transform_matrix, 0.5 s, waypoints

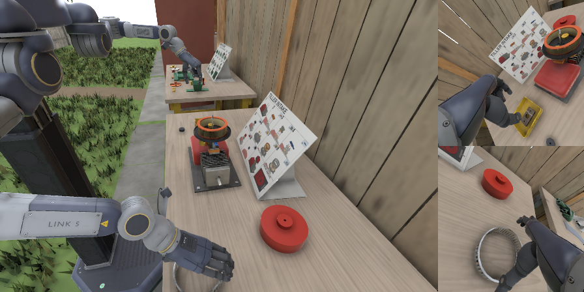R 384 -431 62, 0 0 -100, 97 -26 0, 96, tips 15 -36 106, 21 130 107, 4 130 108, -12 131 105, -30 124 85. L 459 310 323, 0 0 -100, -91 41 0, 30, tips 15 -16 125, 15 -78 125, 7 -44 74, -10 -40 66, -21 -39 60. Base. Camera 380 -688 606, 18 81 -56, 98 -20 1
right matrix: 0.256 0.967 -0.002 0.384 0.967 -0.256 0.000 -0.431 0.000 -0.002 -1.000 0.062; gripper: 0.096; thumb: 0.015 -0.036 0.106; index: 0.021 0.130 0.107; middle: 0.004 0.130 0.108; ring: -0.012 0.131 0.105; little: -0.030 0.124 0.085
left matrix: -0.414 -0.910 0.000 0.459 -0.910 0.414 -0.001 0.310 0.001 -0.001 -1.000 0.323; gripper: 0.030; thumb: 0.015 -0.016 0.125; index: 0.015 -0.078 0.125; middle: 0.007 -0.044 0.074; ring: -0.010 -0.040 0.066; little: -0.021 -0.039 0.060
base: 0.000 0.000 0.000

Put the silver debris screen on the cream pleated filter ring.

right matrix: 0.256 0.967 -0.002 0.384 0.967 -0.256 0.001 -0.430 0.000 -0.002 -1.000 0.038; little: -0.031 0.125 0.083
left matrix: -0.415 -0.910 0.001 0.459 -0.910 0.415 -0.002 0.310 0.001 -0.001 -1.000 0.323; index: 0.015 -0.078 0.126; little: -0.021 -0.039 0.059
